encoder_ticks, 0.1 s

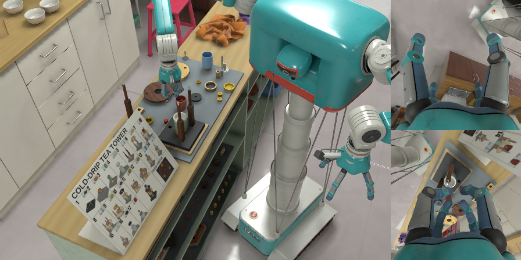R joints 100 73 -108 114 100 -64 133, 419 -304 1099, 2 0 -100, 21 -98 1, 25, tips 0 -19 123, 19 0 123, 0 19 123, -19 0 123. L joints 58 82 -38 108 98 -105 131, 405 399 1213, 0 0 -100, 0 -100 0, 126, tips 0 73 123, 73 0 123, 0 -73 123, -73 0 123. Torso joints 598. Base. Camera 1105 620 2118, -44 -52 -73, -73 69 -5
3181,2877,821,3345,3186,1320,3558,25,0,-19,123,19,0,123,0,19,123,-19,0,123,2711,2979,1619,3280,3167,853,3541,126,0,73,123,73,0,123,0,-73,123,-73,0,123,598,0,0,2048

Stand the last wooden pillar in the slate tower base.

3150,2929,823,3289,3196,1312,3436,26,0,-19,122,19,0,122,0,20,123,-19,0,122,2711,2980,1620,3280,3167,853,3541,126,0,73,123,73,0,123,0,-73,123,-73,0,123,598,0,0,2048
